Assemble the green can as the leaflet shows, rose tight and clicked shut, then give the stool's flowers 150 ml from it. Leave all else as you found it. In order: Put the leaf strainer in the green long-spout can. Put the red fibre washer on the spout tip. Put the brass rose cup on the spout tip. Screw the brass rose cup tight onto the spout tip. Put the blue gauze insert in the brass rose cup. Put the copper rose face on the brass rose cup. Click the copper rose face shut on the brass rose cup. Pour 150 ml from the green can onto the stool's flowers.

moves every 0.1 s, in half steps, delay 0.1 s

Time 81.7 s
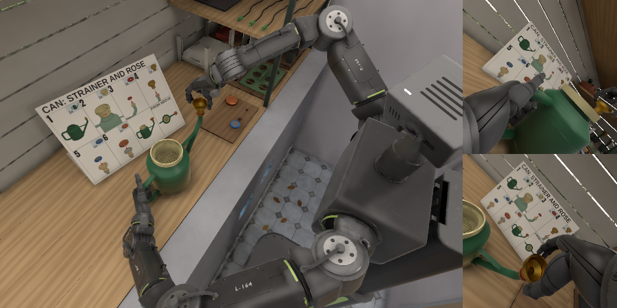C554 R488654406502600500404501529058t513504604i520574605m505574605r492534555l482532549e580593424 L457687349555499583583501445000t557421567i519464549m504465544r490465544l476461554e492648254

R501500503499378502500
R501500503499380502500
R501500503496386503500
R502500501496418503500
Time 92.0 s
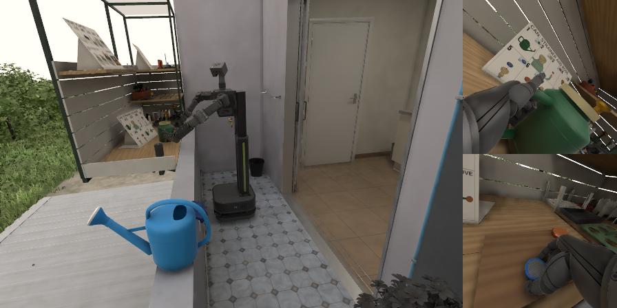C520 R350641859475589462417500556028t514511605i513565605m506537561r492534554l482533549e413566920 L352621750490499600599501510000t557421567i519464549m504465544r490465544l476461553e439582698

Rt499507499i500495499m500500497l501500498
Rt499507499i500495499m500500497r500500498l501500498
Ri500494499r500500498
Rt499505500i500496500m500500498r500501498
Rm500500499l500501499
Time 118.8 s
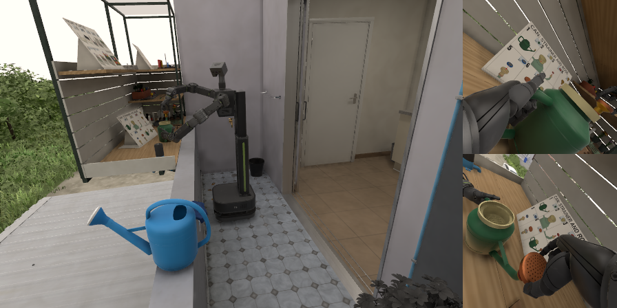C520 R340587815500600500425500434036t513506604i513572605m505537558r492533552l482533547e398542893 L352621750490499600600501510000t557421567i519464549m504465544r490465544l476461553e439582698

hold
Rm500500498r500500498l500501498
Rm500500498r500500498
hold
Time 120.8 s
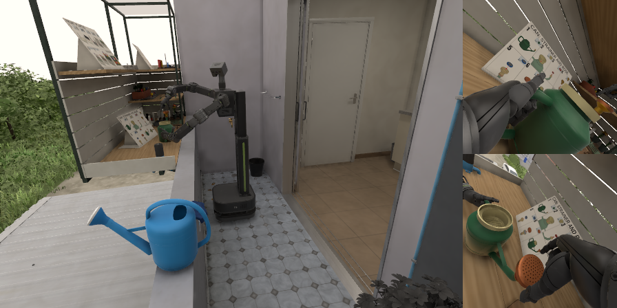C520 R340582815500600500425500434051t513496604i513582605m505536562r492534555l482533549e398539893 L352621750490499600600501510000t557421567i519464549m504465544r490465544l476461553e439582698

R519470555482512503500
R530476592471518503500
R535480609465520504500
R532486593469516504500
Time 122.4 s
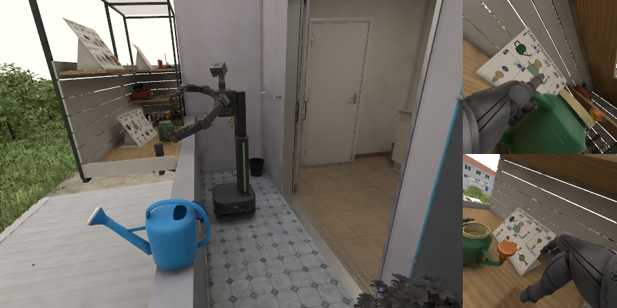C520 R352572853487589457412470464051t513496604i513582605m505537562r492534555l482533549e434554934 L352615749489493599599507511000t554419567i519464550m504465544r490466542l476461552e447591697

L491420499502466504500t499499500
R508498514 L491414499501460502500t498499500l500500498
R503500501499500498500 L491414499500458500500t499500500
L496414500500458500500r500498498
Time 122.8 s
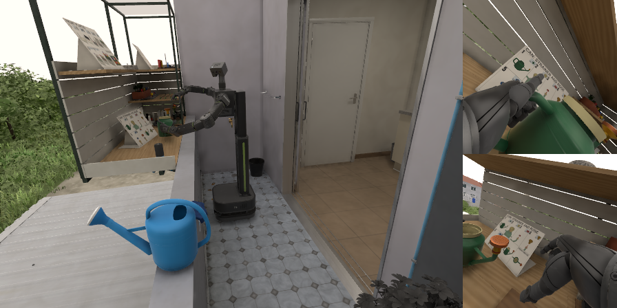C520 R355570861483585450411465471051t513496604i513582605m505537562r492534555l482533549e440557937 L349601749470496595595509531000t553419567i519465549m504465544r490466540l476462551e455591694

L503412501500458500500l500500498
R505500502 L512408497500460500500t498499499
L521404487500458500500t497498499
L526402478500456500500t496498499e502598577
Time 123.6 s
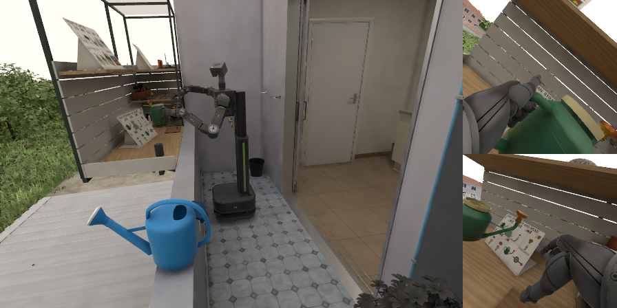C520 R355570861484585450410466471051t513496604i513582605m505537562r492534555l482533549e440557937 L353570743427506568569511572000t548416566i519465549m504465544r490466540l476463550e457615709

L532400484499458503500
L524424490502468504500t499500500
L513454495
L504482500504494505500
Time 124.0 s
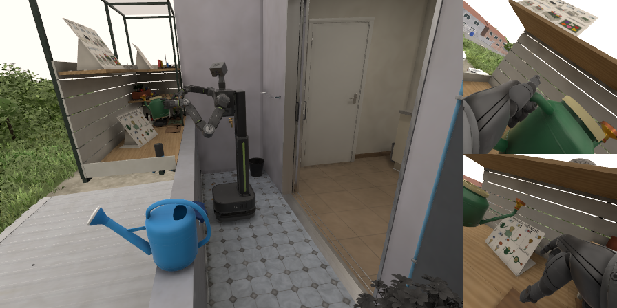C520 R355570861484585450410466471051t513496604i513582605m505537562r492534555l482533549e440557937 L357556740414509550551512585000t546416565i519465549m504465544r490466540l476463550e448614713

hold
L503494503505500507500
L504494500506500508500e504504500
hold
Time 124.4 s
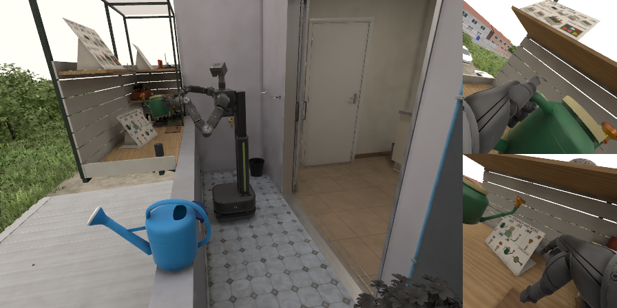C520 R355570861484585450410466471051t513496604i513582605m505537562r492534555l482533549e440557937 L357555740413509549550512586000t545416565i519465549m504465544r490466540l476463550e447613714

hold
L504496500505500507500
hold
hold
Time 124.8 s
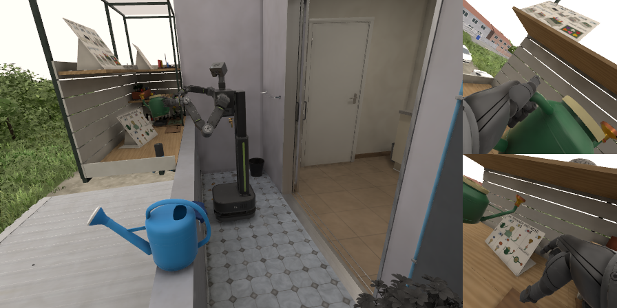C520 R355570861484585450410466471051t513496604i513582605m505537562r492534555l482533549e440557937 L357555740413507549549512586000t545416565i519465549m504465544r490466540l476463550e448613713

hold
hold
hold
R506498500 L507496501
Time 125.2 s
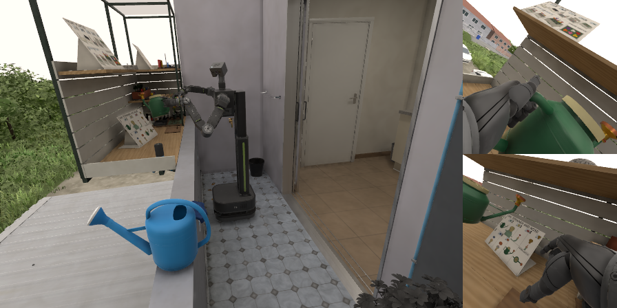C520 R355570861484585450410466471051t513496604i513582605m505537562r492534555l482533549e440557937 L357555740413507549549511586000t545416565i519465549m504465544r490466540l476463550e448613713

hold
hold
hold
hold
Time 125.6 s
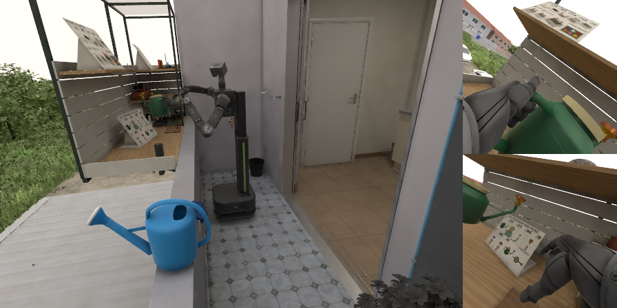C520 R355570861484585450410466471051t513496604i513582605m505537562r492534555l482533549e440557937 L358555740413507549549511586000t545416565i519465549m504465544r490466540l476463550e448614713

B500501501
B500505507
R504500500 B500512516
L505496496 B500519527
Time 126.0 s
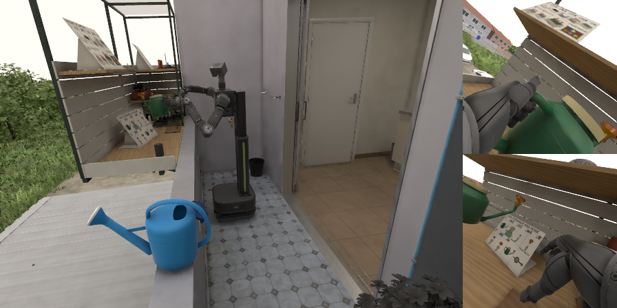C520 R355570858485585449411466470051t513496604i513582605m505537562r492534555l482533549e438557934 L359555738412507548548512587000t545416565i519465549m504465544r490466540l476463550e450614710

B500526537
Ll500500498 B500533546
B499539554
B498544562
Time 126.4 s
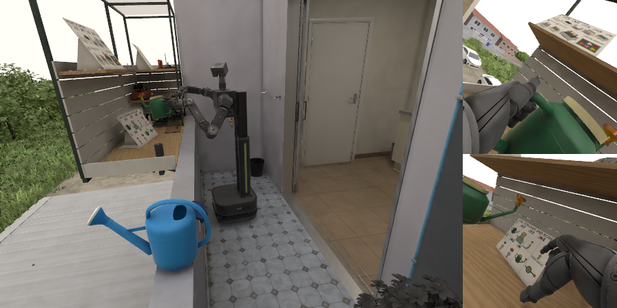C520 R353570831491585448415466460051t513496604i513582605m505537562r492534555l482533549e425557913 L370555712408507538538512592000t545416565i519465549m504465543r490466540l476464550e466614693

B498549569
B498553574
B498556578
B497558582
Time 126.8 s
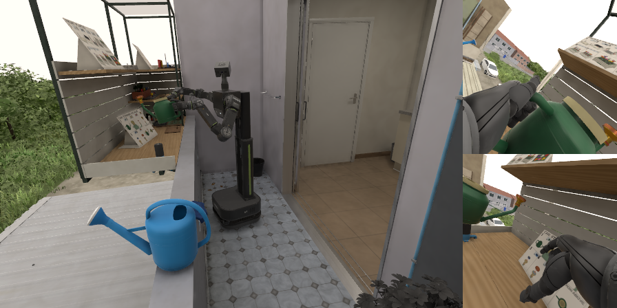C520 R357570782501585447424466444051t513496604i513582605m505537562r492534555l482533549e411557876 L398555669402507518519512597000t545416565i519465549m504465543r490466540l476464550e496614670

B497559584
B496560585
L506494504502500506500 B497560584
B497559583
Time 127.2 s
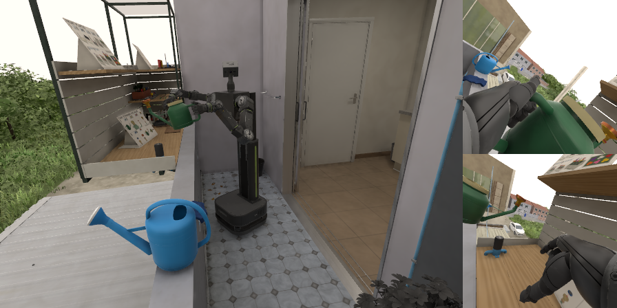C520 R374570727514585449440466427051t513496604i513582605m505537562r492534555l482533549e404557831 L441555627400507494495512599000t545416565i519465549m504465543r490466540l476464550e537614651

B497557580
B497554575
B498549570
B499545564
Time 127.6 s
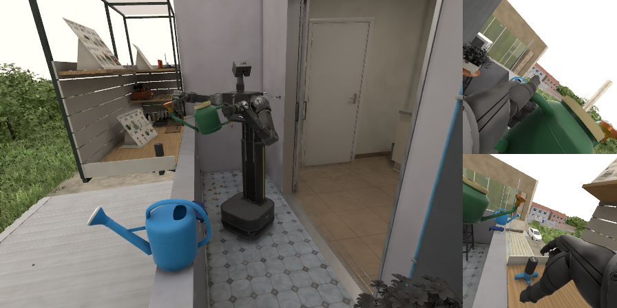C520 R403570680525585453458466416051t513496604i513582605m505537562r492534555l482533549e408557790 L491555597404507472473511596000t545416565i519465549m504465544r490466540l476464550e577613643

B499540556
B499534547
L500494504500500506500 B500527539
B500521530
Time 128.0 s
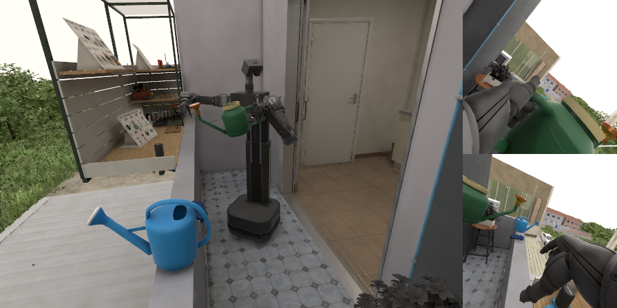C520 R428570653532585458472466410051t513496604i513582605m505537562r492534555l482533549e415557764 L527555585410507457458511590000t545416565i519465549m504465544r490466540l476464550e603613643

L496494506 B500514519
B500507509
hold
hold
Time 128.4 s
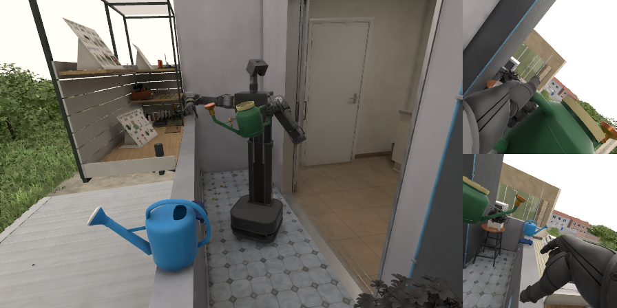C520 R437570645534585459476466409051t513496604i513582605m505537562r492534555l482533549e417557757 L540555582412507453454510588000t545416565i519465549m504465544r490466540l476464550e610613643

hold
hold
L504496505496500506500
hold
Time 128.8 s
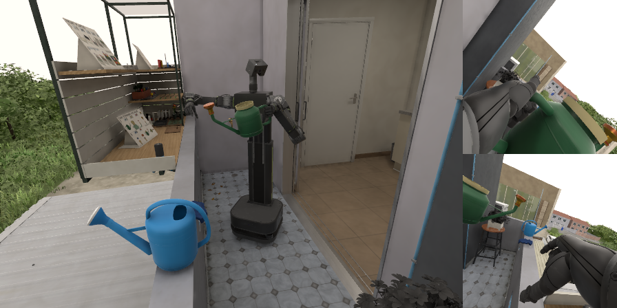C520 R436570645534585459476466409051t513496604i513582605m505537562r492534555l482533549e417557757 L539555582412507453454510588000t545416565i519465549m504465543r490466540l476464550e610613643

hold
L502496504
hold
hold
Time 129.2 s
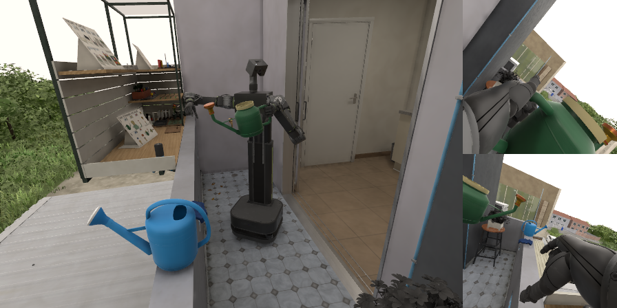C520 R436570645534585459476466409051t513496604i513582605m505537562r492534555l482533549e417557757 L539555582412506453454511588000t545416565i519465549m504465543r490466540l476464550e610614644

L502496504
B504500502
B509500505
B515500508
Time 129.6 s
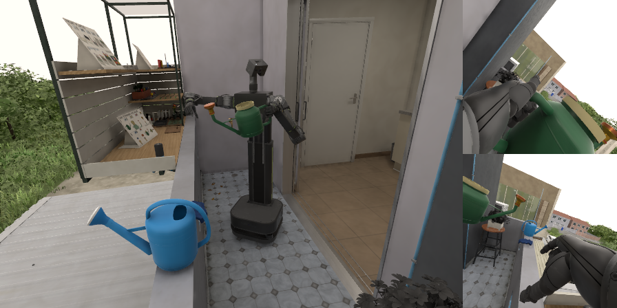C520 R436570644534585459476466409051t513496604i513582605m505537562r492534555l482533549e416557755 L539554582412506453453511588000t545416565i519465549m504465543r490466540l476464550e610614642

B521499511
B526499514
B531500517
B536500520
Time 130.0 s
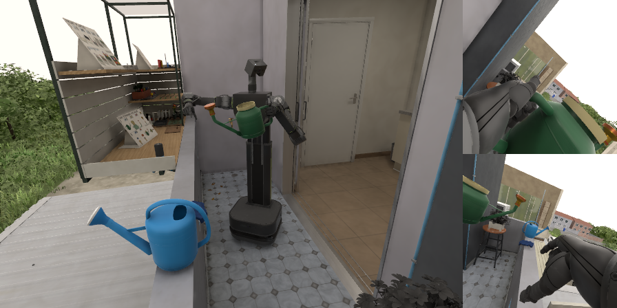C520 R435570632535585461479466408051t513496604i513582605m505537562r492534555l482533549e411557741 L540555573414506450450511586000t545416565i519465549m504465543r490466540l476464550e609614636

B541500523
B545499525
B549500526
B552500528
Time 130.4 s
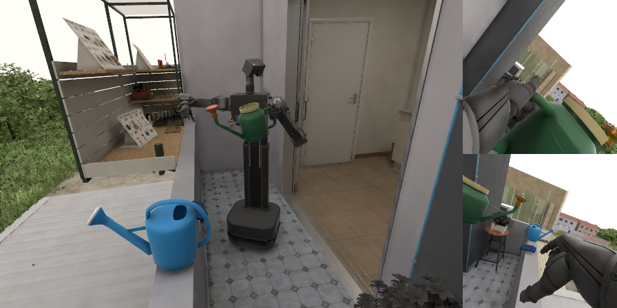C520 R435570609538585463486466407051t513496604i513582605m505537562r492534555l482533549e404557714 L544555557417506444445511583000t545416565i519465549m504465543r490466540l476464550e608614624

B555500530
B558500532
B561500534
B563500535
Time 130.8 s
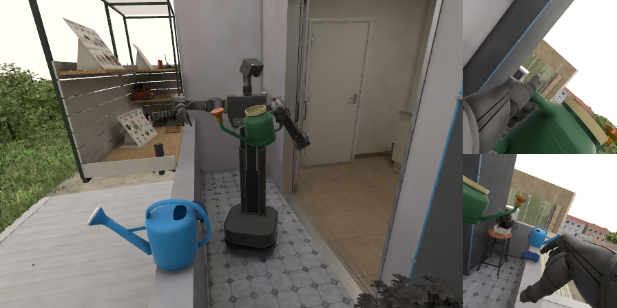C520 R437570578541585467494466406051t513496604i513582605m505537562r492534555l482533549e397557679 L550555536423506437438511577000t545416565i519465549m504465543r490466540l476464550e608614608

B564500535
B565500535
B565500535
B564500535
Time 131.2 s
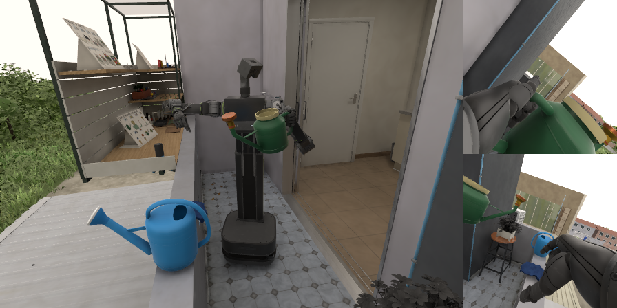C520 R443570543544585471503466406051t513496604i513582605m505537562r492534555l482533549e392557640 L560555513430506429430511571000t545416565i519465549m504465543r490466540l476464550e610614590

B564500535
B563500535
B561500534
B559500532
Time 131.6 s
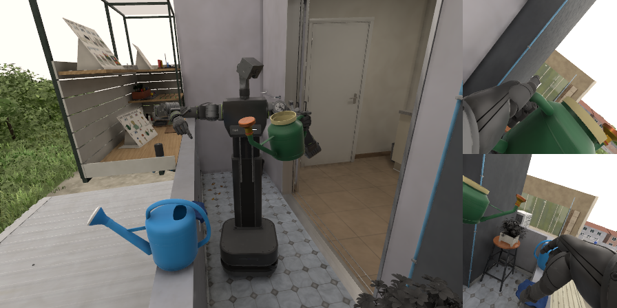C520 R452570509547585476513466407051t513496604i513582605m505537562r492534555l482533549e392557601 L571555491437506423423511563000t545416565i519465549m504465543r490466540l476464550e614614573

B556500531
B553500529
B550500527
B546500525
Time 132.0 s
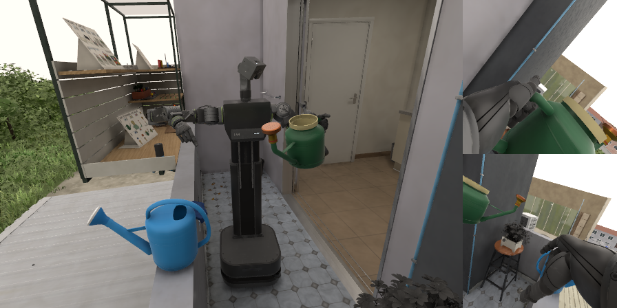C520 R463570481549585480521466408051t513496604i513582605m505537562r492534555l482533549e395557568 L583555473444506417418511556000t545416565i519465549m504465543r490466540l476464550e618614559

B542500523
B537499520
B532499517
B527500515
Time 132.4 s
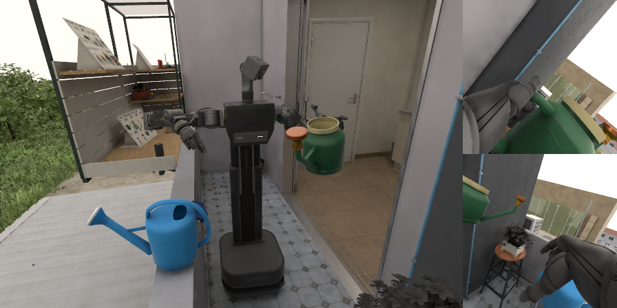C520 R473570460550585483527466410051t513496604i513582605m505537562r492534555l482533549e398557545 L593555460449506414415511551000t545416565i519465549m504465543r490466540l476464550e622614549

B522500512
B516500509
B510500506
B505500503
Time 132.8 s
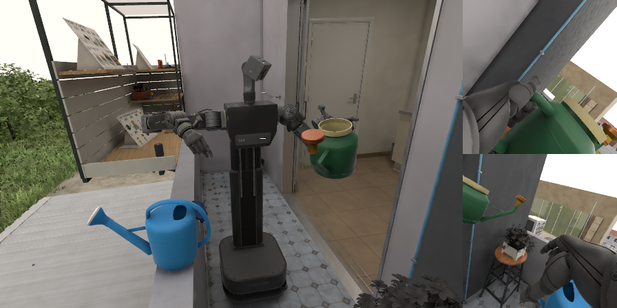C520 R478570451551585485530466411051t513496604i513582605m505537562r492534555l482533549e401557534 L599555454452507412413511548000t545416565i519465549m504465543r490466540l476464550e624614545

hold
hold
hold
hold
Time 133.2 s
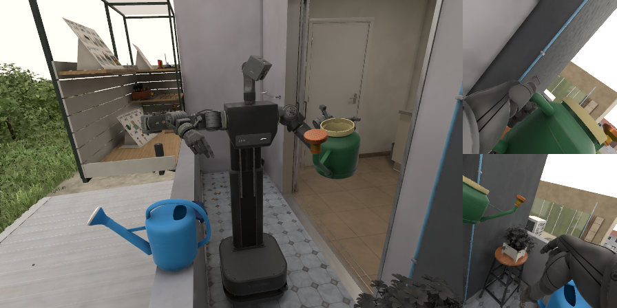C520 R478570450551585485530466411051t513496604i513582605m505537562r492534555l482533549e401557533 L599555454453506412413511548000t545416565i519465549m504465543r490466540l476464550e624614544

L521506474502494499500
L540514446511490495500
L554522423516486491500
L561524418518484490500e507462460
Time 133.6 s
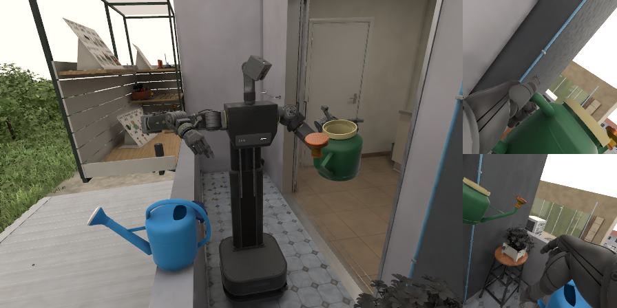C520 R478570450551585485530466411051t513496604i513582605m505537562r492534555l482533549e401557533 L603557448456512411412511546000t545416565i519465549m504465543r490466539l476464550e625611541

L561524418518482490500e504460457
L562522420518482490500e498460453
L560520421517484489500e490462450
L559520419517484489500
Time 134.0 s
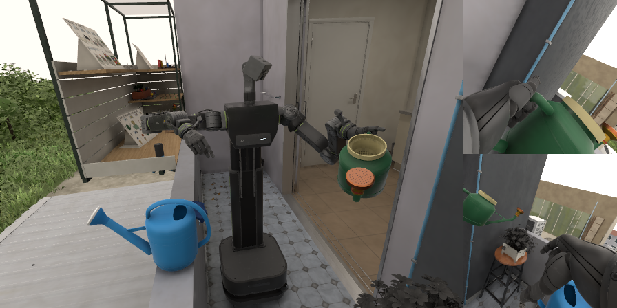C520 R479570450551585485530466411051t513496604i513582605m505537562r492534555l482533549e401557533 L614562432466527410409512539000t545416565i519465549m504465544r490466540l476464550e625604533

L559520419517484489500
L561522418517482489500
L559520419517482489500
L555518425515484489500
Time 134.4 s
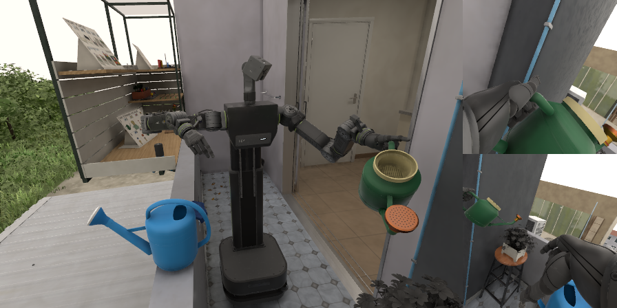C520 R479570450551585485530466411051t513496604i513582605m505537562r492534555l482533549e401557533 L625568417476541412407515532000t545416565i519465549m504465543r490466540l476464550e621596524

L537510450510488494500
L519502479
hold
hold
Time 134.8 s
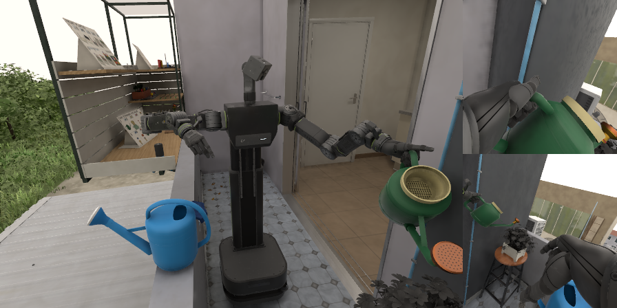C520 R479570450551585485530466411051t513496604i513582605m505537562r492534555l482533549e401557533 L631571408484549414405517528000t545416565i519465550m504465544r490466540l476464550e618591519

hold
L500494504496500500500
L500494504
L494484492501498497500
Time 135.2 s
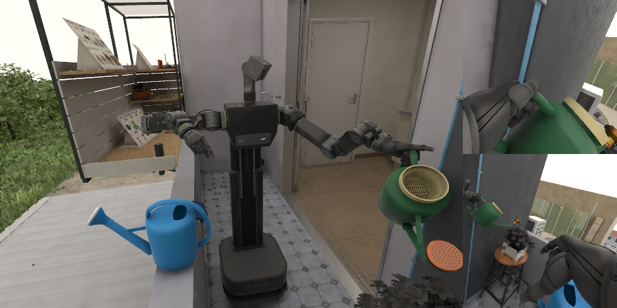C520 R479570450551585485530466411051t513496604i513582605m505537562r492534555l482533549e401557533 L631571408484549414405518527000t545416565i519465549m504465543r490466540l476464550e618591519

L482464473510498494500
L475438461522498491500
L476416464531498487500
L486420482530498488500
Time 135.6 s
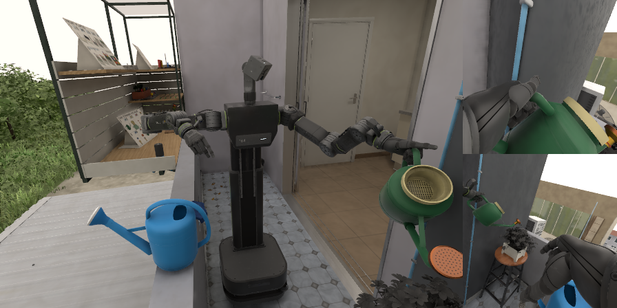C520 R479570450551585485530466411051t513496604i513582605m505537562r492534555l482533549e401557533 L629566403487557419406519528000t545416565i519465549m504465543r490466540l476464550e612579511

L494442502
L502472514506500498500
L505488517
L504494514498500501500
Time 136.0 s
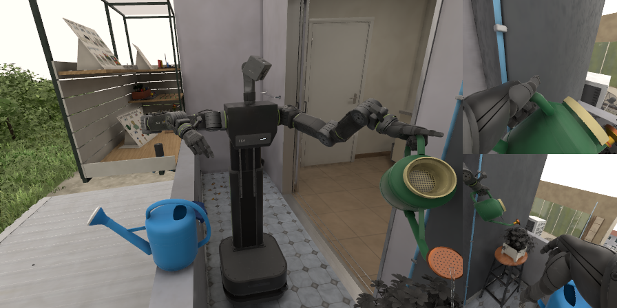C520 R478570450551585485530466411051t513496604i513582605m505537562r492534555l482533549e401557533 L628558402491567426407520530000t545416565i519465549m504465543r490466540l476464550e610572508

L499494509
L498492505
L498490505500500500500
hold
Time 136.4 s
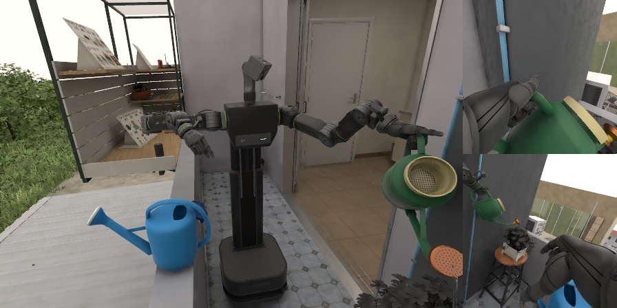C520 R479570450551585485530466411051t513496604i513582605m505537562r492534555l482533549e401557533 L628558402491567426407520530000t545416565i519465549m504465543r490466540l476464550e610572508

hold
hold
L500492504
hold
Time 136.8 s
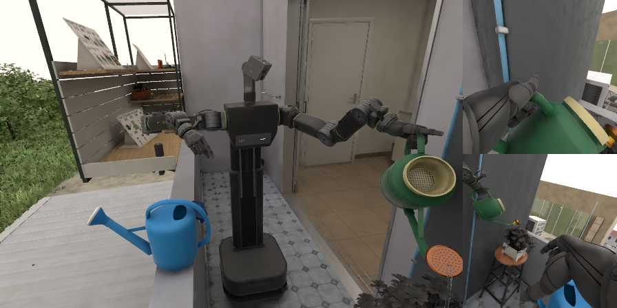C520 R479570450551585485530466411051t513496604i513582605m505537562r492534555l482533549e401557533 L628558402491568427407520530000t545416565i519465549m504465543r490466540l476464550e610571508

hold
L498492505
hold
hold
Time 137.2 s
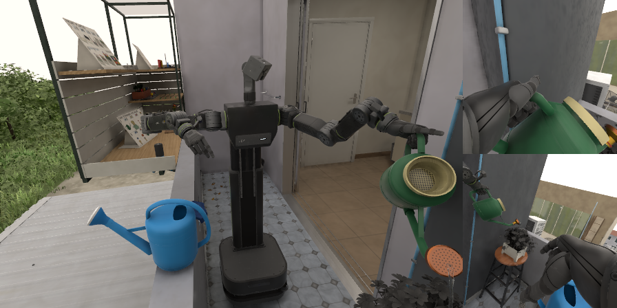C520 R479570450551585485530466411051t513496604i513582605m505537562r492534555l482533549e401557533 L628557402491568427407520530000t545416565i519465549m504465543r490466540l476464550e610571508

L500492504498500501500
hold
hold
L499492507
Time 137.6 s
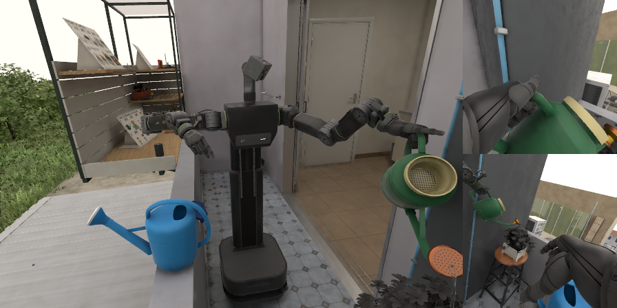C520 R479570450551585485530466411051t513496604i513582605m505537562r492534555l482533549e401557533 L628557402491568427407520531000t545416565i519465549m504465543r490466540l476464550e610570508

hold
L498492505497500499500
hold
hold
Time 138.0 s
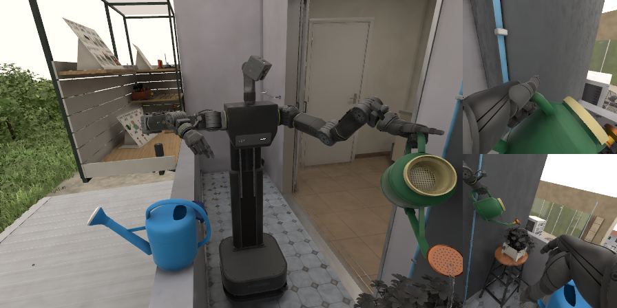C520 R479570450551585485530466411051t513496604i513582605m505537562r492534555l482533549e401557533 L628557402491568427407521531000t545416565i519465549m504465543r490466540l476464550e610570508

L500492504498500501500
hold
hold
hold
